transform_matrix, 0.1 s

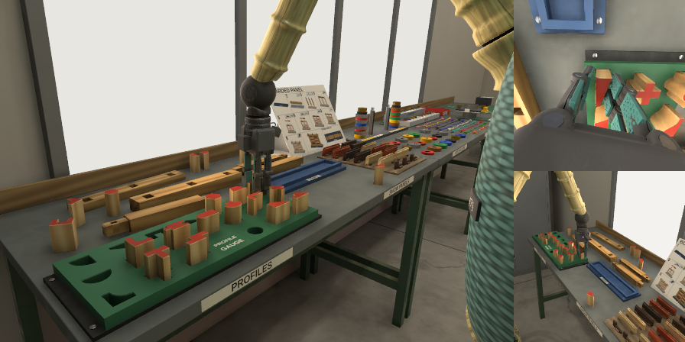R 635 -282 57, 0 -1 -100, -81 58 -1, 30. Base. Camera 300 518 354, 37 -88 -29, -92 -39 1
matrix: -0.583 -0.812 0.001 0.635 -0.812 0.583 -0.007 -0.282 0.005 -0.005 -1.000 0.057; gripper: 0.030
base: 0.000 0.000 0.000

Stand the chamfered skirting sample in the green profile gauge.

matrix: -0.583 -0.813 0.000 0.635 -0.813 0.583 -0.010 -0.283 0.008 -0.005 -1.000 0.071; gripper: 0.036
